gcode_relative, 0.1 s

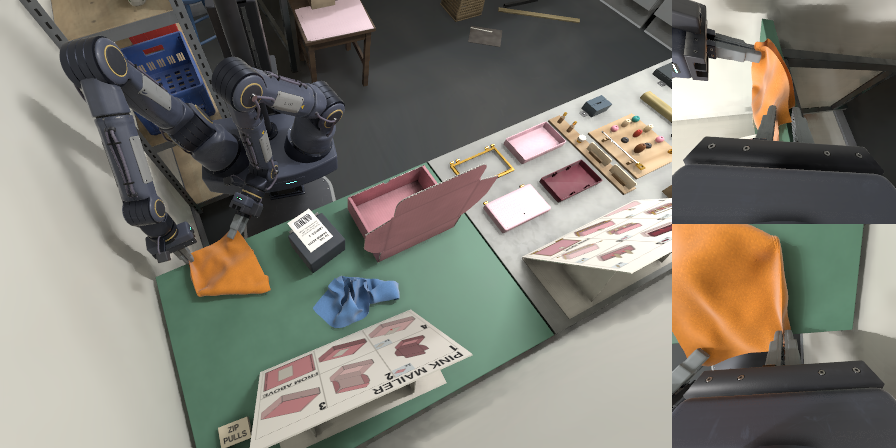R 426 -260 851, 16 5 -99, 25 -97 0, 2. L 367 -131 828, 76 -55 -34, -28 21 -94, 22. Base. Camera 857 116 1754, -45 6 -89, 19 98 -3

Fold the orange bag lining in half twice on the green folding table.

T1 G91 G1 X0.0 Y0.0 Z0.0 A0.0 B0.0 C0.0 S4.5
T2 G91 G1 X-2.4 Y-0.6 Z-0.1
